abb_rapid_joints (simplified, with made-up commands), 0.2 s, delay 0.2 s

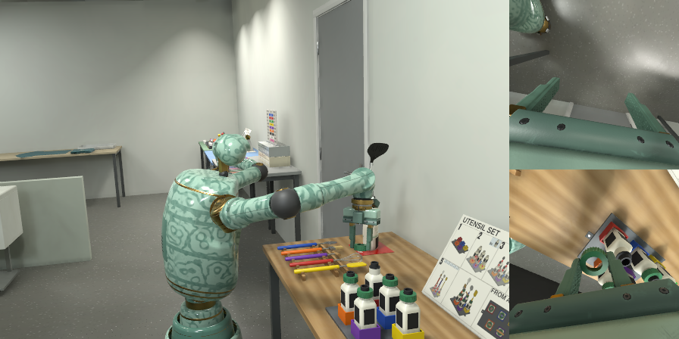R joints 141 62 -120 87 -123 127 -74, 511 -450 997, -9 -10 -99, 76 -65 0, 42. L joints 109 34 75 94 40 128 5, 196 677 965, 0 0 -100, 0 100 0, 110. Torso joints 207. Base. Camera -64 -1811 1502, 17 97 -16, 98 -18 -5
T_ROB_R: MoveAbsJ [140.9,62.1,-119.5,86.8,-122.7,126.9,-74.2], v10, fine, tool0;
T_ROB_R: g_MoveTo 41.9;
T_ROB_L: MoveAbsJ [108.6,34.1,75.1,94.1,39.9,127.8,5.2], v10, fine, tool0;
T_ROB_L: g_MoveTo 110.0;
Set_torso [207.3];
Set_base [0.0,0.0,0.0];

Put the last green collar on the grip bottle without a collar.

T_ROB_R: MoveAbsJ [142.3,62.7,-124.6,77.0,-124.7,122.9,-97.6], v200, fine, tool0;
T_ROB_R: g_MoveTo 31.7;
Set_base [-0.1,0.1,0.0];
